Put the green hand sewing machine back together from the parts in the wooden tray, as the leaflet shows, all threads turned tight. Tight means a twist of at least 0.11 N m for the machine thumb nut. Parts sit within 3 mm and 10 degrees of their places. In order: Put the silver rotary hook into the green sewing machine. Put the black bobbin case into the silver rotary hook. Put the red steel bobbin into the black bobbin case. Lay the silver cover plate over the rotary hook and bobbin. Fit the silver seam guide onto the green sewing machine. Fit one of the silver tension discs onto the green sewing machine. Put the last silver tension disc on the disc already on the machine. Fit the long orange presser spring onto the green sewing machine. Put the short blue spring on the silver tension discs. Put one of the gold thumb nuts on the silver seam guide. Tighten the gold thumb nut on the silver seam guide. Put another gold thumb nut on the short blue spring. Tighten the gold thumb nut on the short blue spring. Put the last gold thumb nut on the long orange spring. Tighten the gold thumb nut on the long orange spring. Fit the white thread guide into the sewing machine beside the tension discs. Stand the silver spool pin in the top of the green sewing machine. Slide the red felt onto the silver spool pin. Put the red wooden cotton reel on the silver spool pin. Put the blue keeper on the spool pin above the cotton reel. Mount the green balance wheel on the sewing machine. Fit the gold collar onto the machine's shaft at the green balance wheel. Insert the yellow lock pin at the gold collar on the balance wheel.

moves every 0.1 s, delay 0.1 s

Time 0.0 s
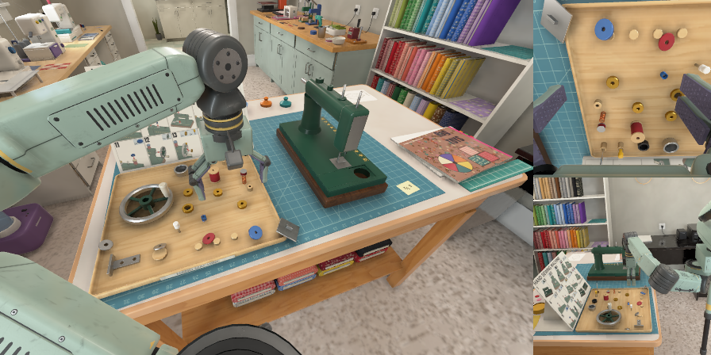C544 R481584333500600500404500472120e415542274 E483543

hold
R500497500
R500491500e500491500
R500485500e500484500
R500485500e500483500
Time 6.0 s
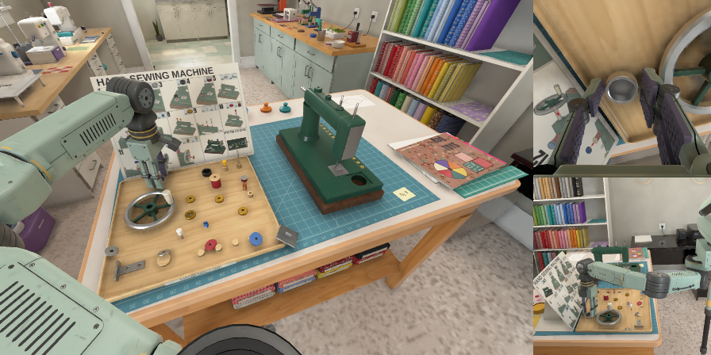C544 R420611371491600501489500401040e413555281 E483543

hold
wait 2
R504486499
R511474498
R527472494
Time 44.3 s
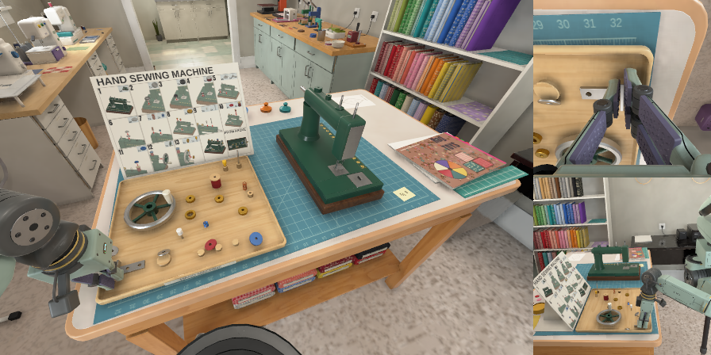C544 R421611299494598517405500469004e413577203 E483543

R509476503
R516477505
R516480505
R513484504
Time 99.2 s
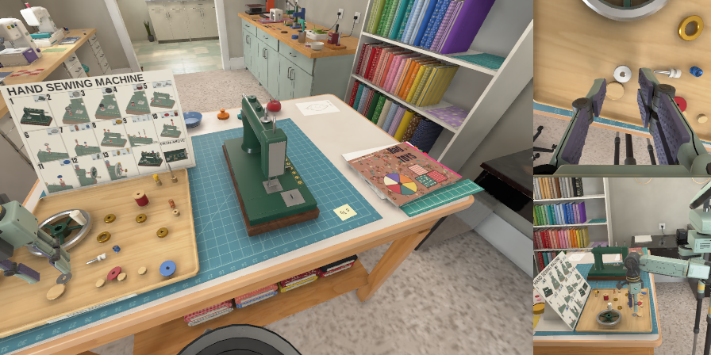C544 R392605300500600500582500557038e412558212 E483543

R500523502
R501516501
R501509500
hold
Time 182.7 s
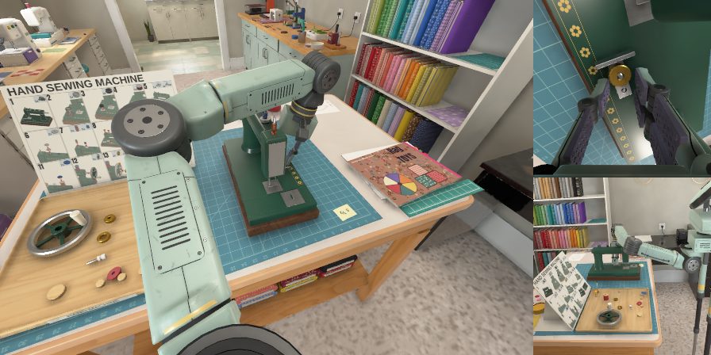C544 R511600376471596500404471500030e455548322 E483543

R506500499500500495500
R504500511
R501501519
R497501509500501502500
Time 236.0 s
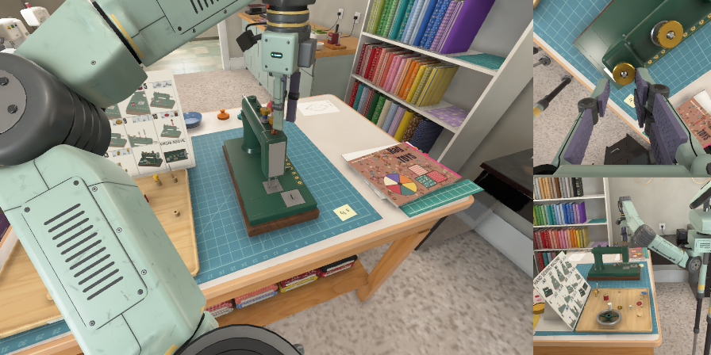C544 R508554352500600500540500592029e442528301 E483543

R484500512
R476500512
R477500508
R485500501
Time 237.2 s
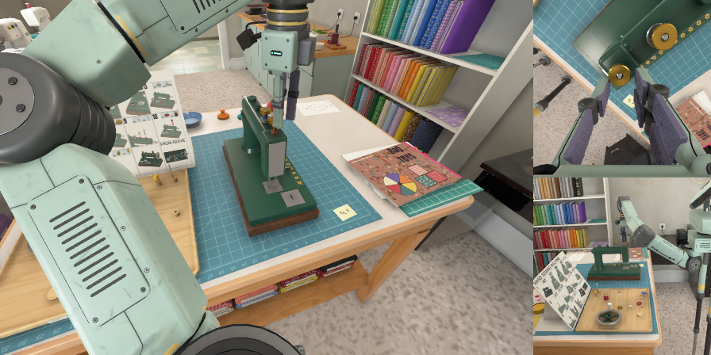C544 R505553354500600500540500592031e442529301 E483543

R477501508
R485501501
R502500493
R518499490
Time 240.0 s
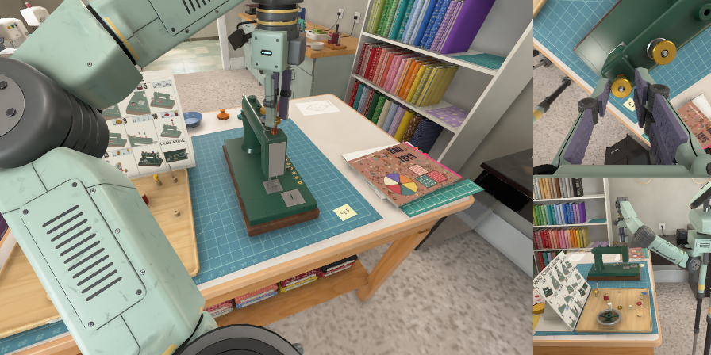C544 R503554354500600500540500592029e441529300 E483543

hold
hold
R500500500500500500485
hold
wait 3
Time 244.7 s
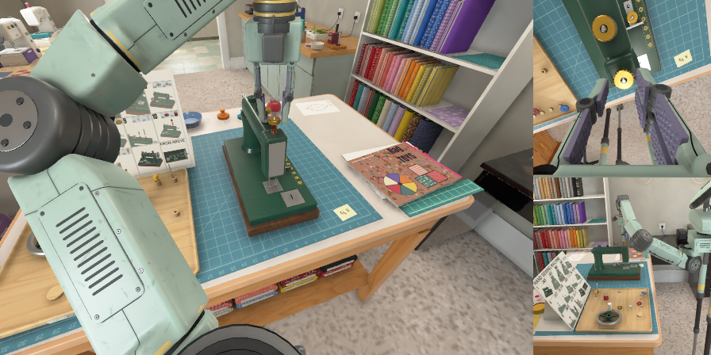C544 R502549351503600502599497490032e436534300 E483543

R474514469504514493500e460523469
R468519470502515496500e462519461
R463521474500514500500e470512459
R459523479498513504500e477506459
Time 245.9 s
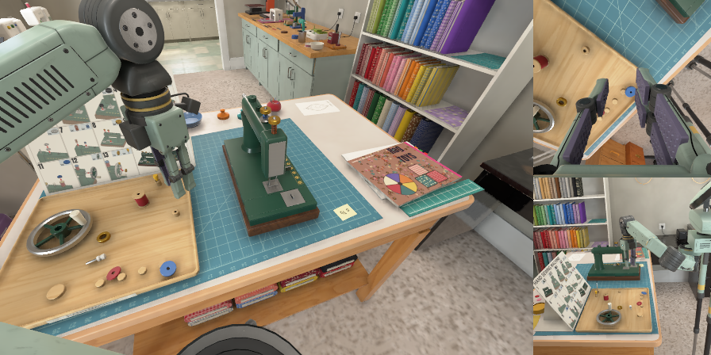C544 R451578326498600497580500440032e409545251 E483543

R459527485501511499500e496512461
R459527485502511499500e497514463
R460527485502512499500e500511464
R460527485501512499500e500514469
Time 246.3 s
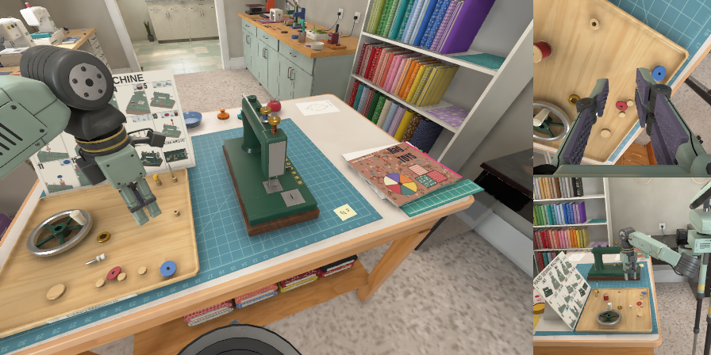C544 R432590320499600499568500427032e408551235 E483543

R459526486501512500500e501513473
R459526487501512500500e503508476
R466521489500510500500e502507483
R475515492500508501500
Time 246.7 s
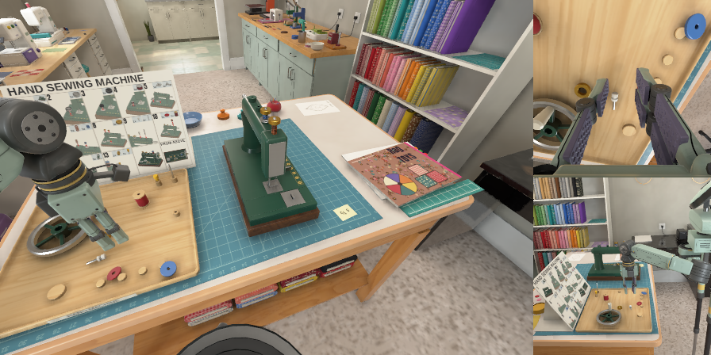C544 R414601314501600500554500416032e408556225 E483543

R486508496500505501500
R495503498
R500500500
hold
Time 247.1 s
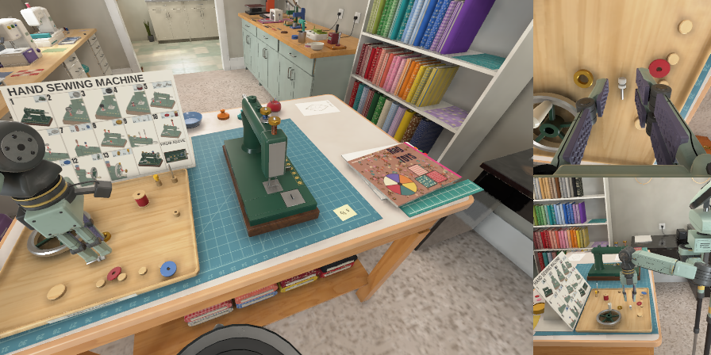C544 R409605312500600500549500413032e408558223 E483543

hold
hold
R499512500500501500489
R498523499
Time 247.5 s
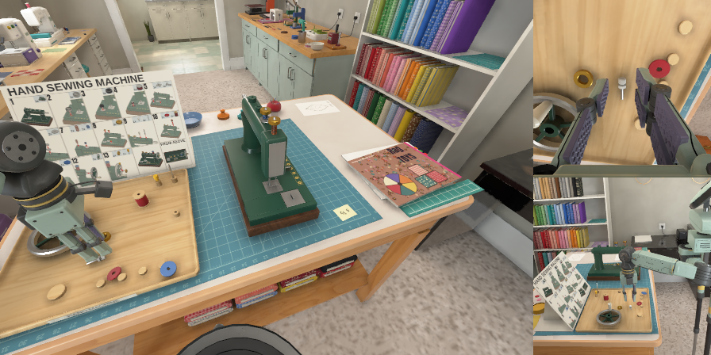C544 R409605313500600500548500412032e407559223 E483543

R499523499
R500516499
R500508500
R500502500
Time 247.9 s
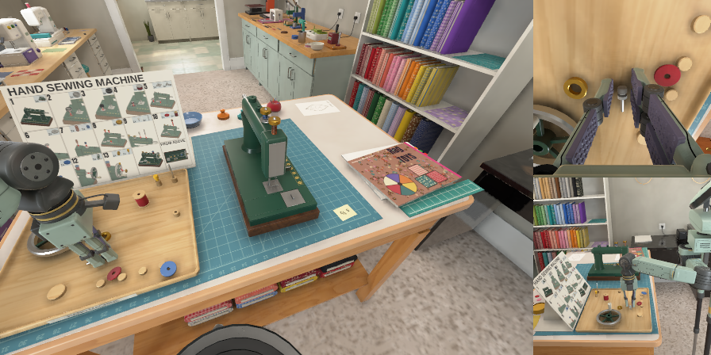C544 R409614312500600500548500412021e407563222 E483543

hold
hold
R500500500500500500487
hold
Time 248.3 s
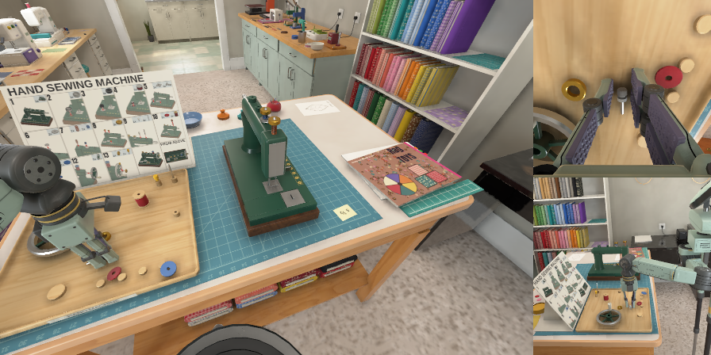C544 R409614312500600500548500412020e407563222 E483543

hold
hold
hold
hold
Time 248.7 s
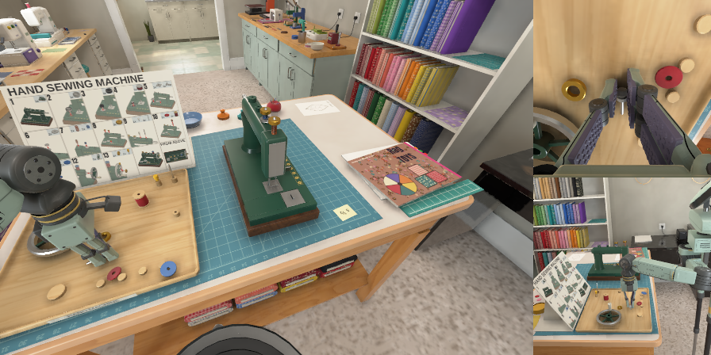C544 R409614312500600500548500412011e407563222 E483543

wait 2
R502486502500501499500
R506473506500502496500
R514471514501503491500
R522476521501505485500
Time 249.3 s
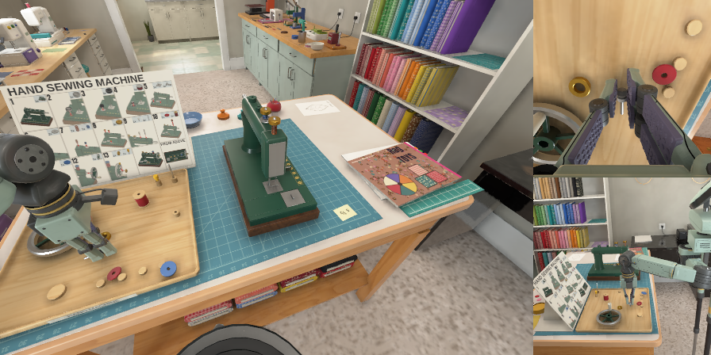C544 R411607314504600500546498411011e407560226 E483543

R526481525501506483500
R526483525502506483500
R527482526502506483500e497497527
R527482527502506483500e499492527
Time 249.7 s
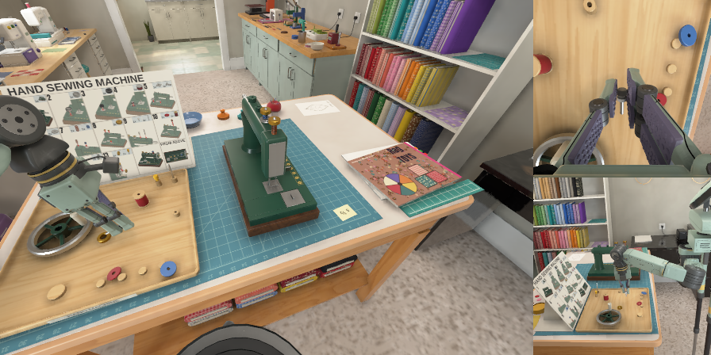C544 R422598325529596500536489407011e404561238 E483543

R528480528503506483500e498500530
R528479528503506483500e498507531
R528478528503505483500
R530477529503505483500
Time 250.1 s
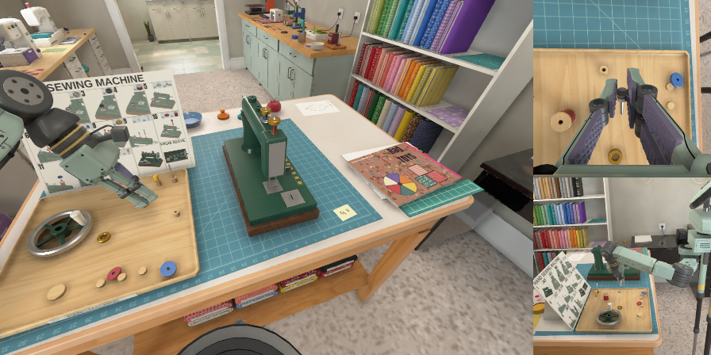C544 R435588337553585499524484404011e404562252 E483543

R530477529503505483500
R530477529503505483500
R530477529504504483500
R531477530504504483500
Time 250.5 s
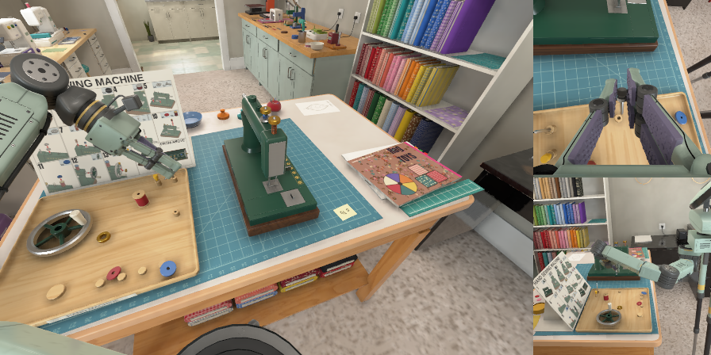C544 R448578350573569497512483402011e406567268 E483543

R530478529504504483500e508510533
R529478529504503482500e509511532
R528478528504502482500e509514529
R528479528504502483500e511515530
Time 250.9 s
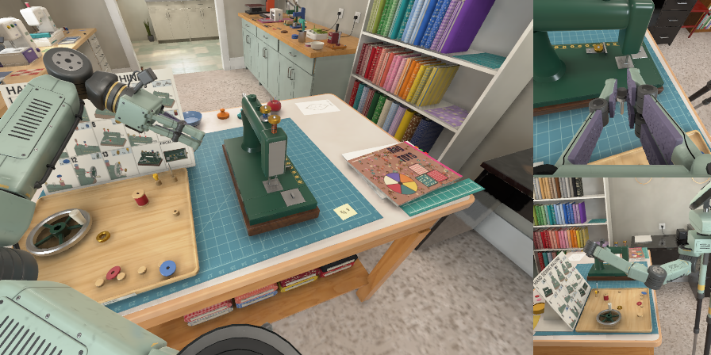C544 R462567362588547495502487401011e410571283 E483543

R526479527504502483500e512514529
R525479527504502482500e514516527
R524479526505501482500e515519528
R524481525504501483500
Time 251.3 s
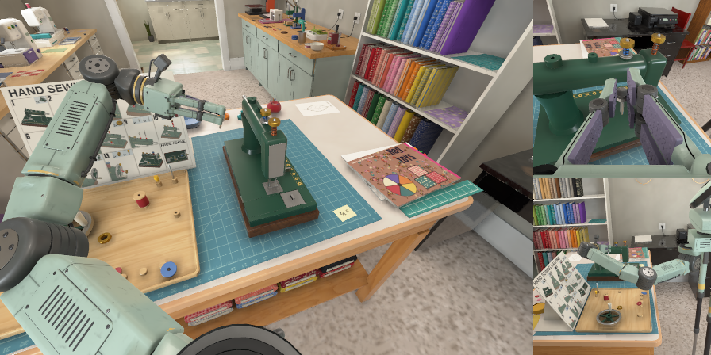C544 R473558374597523494495493400011e417579296 E483543

R527482523504500484500
R531487519504500486500
R530494510502499491500
R525501502
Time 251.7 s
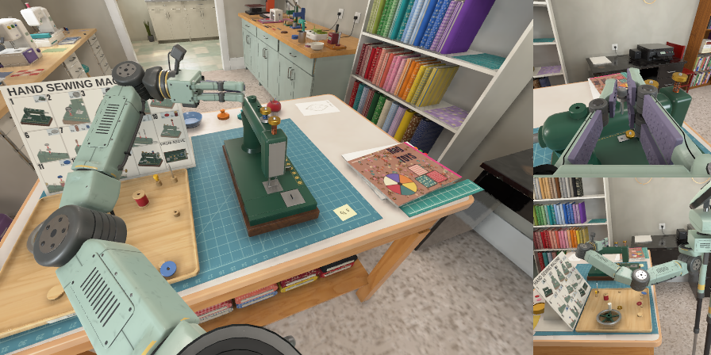C544 R486551383600501493493499400011e423586304 E483543

R513502499
R504501499500500500500
R500501500
hold
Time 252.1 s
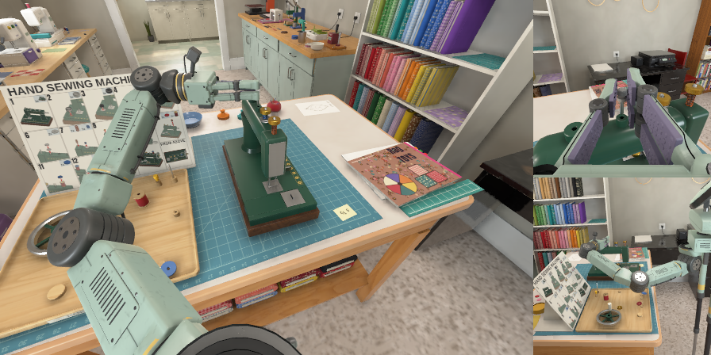C544 R491552383600500494494499400011e423587304 E483543

hold
R500502500500500499500
R499505500500500497500
R499505500
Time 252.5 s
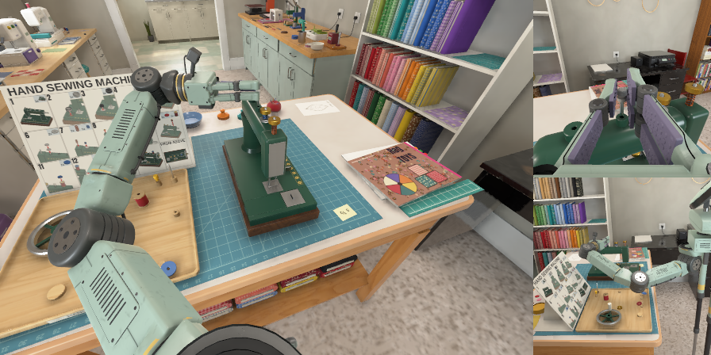C544 R491553383600499494494499400011e423589303 E483543

R500503500
R501503500
R500503500
R500502500
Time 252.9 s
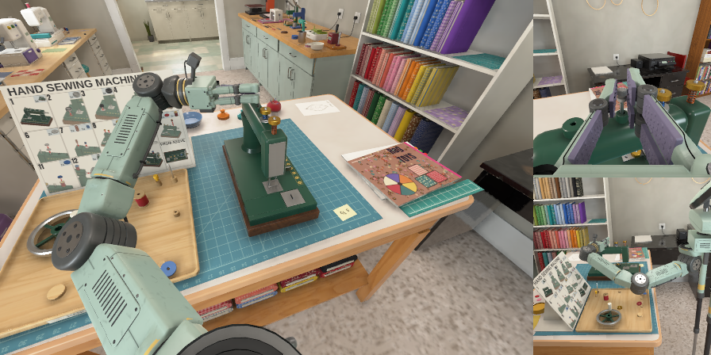C544 R491554383600497494494500400011e423590303 E483543

hold
hold
hold
R500502500500500497500
R499504500500500495500
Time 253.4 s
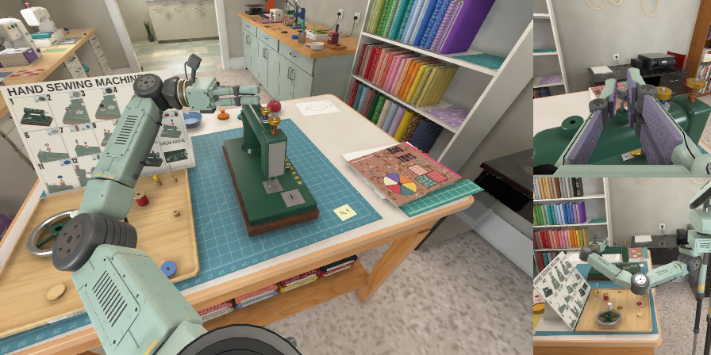C544 R491554383600497494494500400011e423591303 E483543

R500505500500500496500
R500505500500500497500
hold
hold
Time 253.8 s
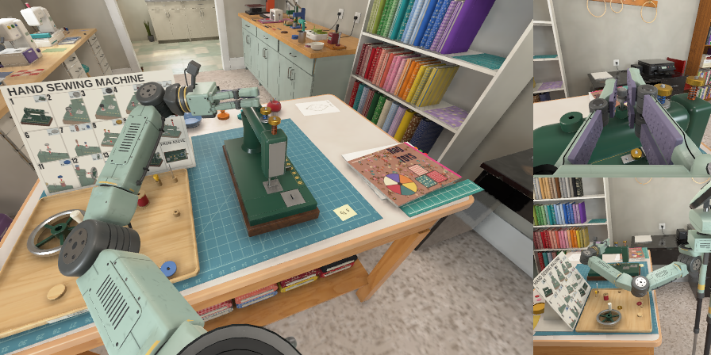C544 R491556383599491494494500400011e423595303 E483543

R501501500500501500510
R501501500500500500507
R501500501500500500500
hold
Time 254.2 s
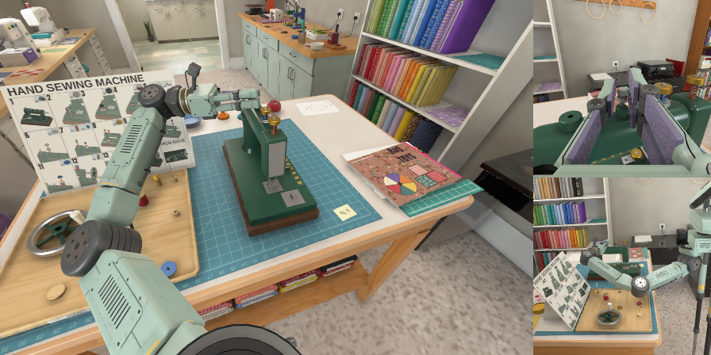C544 R491557383599491494494500400018e424595303 E483543

hold
hold
R493495498503500506500
R485494496506500512500
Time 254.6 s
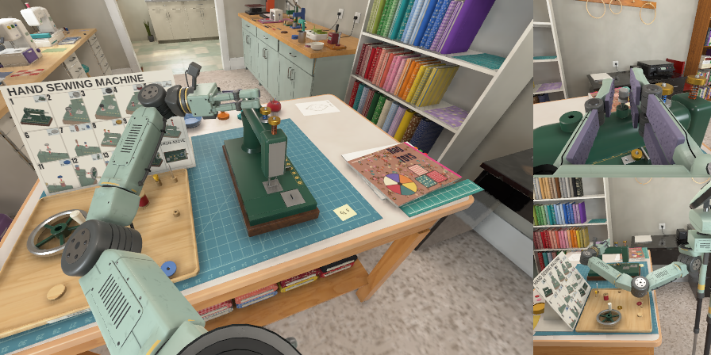C544 R491557383599492493493500400018e423592303 E483543

R476506494510501519500
R469522493514502524500
R466527493515505526500
R465526494514507527500e499466498
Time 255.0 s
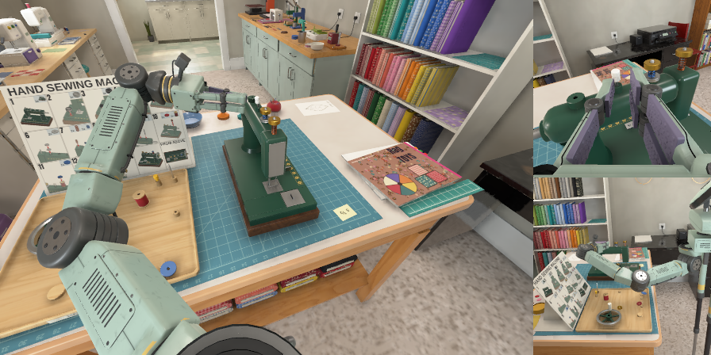C544 R479561380597524493489516402018e421580302 E483543

R465524495514509527500
R464524495514512527500
R466524496513513527500e505469500
R467522496512514526500e504463495
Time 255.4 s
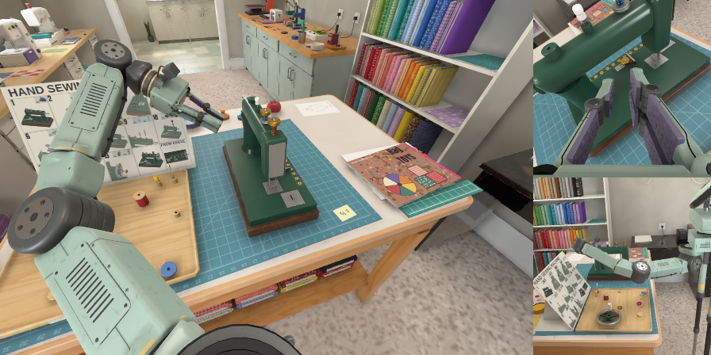C544 R463573378579561489466528410018e422567301 E483543

R465522495512515526500e502466492
R464523495512516526500e499477491
R465524496511517525500e497486488
R465524496511517525500e494489487
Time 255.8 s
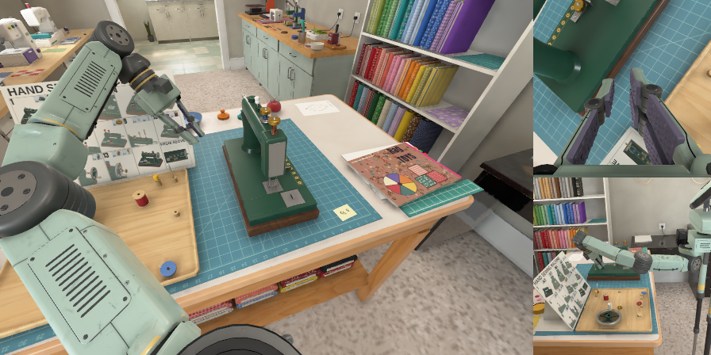C544 R448583377547588488436524427018e422556297 E483543

R466522496510517524500e493489483
R467521496510517523500e491492481
R471518497509514520500
R477514498507510516500
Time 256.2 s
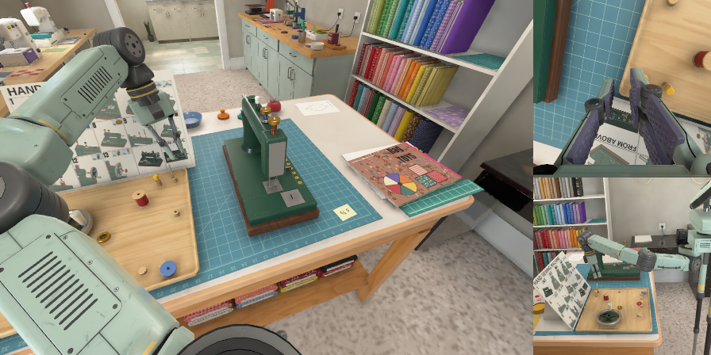C544 R433592375511599496414508450018e418553289 E483543

R488507499503505509500
R497502500501502503500
hold
hold
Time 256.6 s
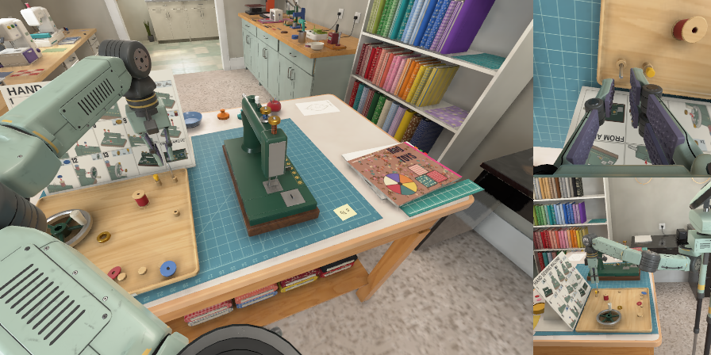C544 R428595375500600500410500456018e417552287 E483543

R501511499
R501523499
R500527500
R500524500
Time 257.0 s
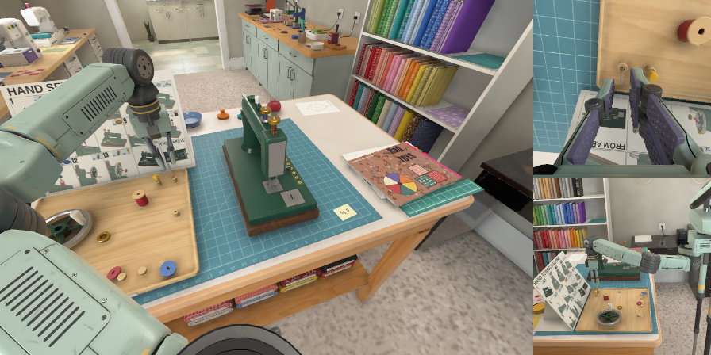C544 R429601375500600500410500456018e415556286 E483543

R500519500
R500514500
R500508500
hold
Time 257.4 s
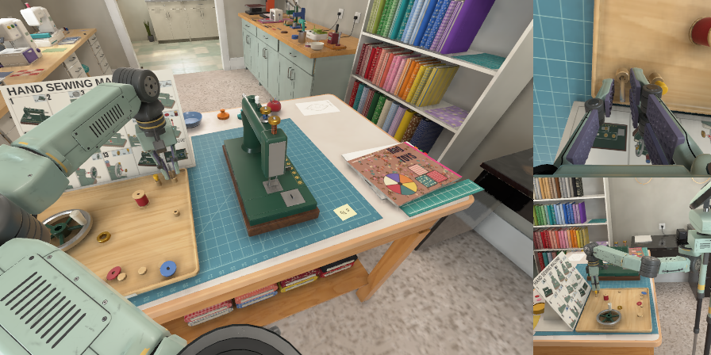C544 R429609375500600500410500456018e414559286 E483543

hold
hold
R500500500500500500482
hold
hold
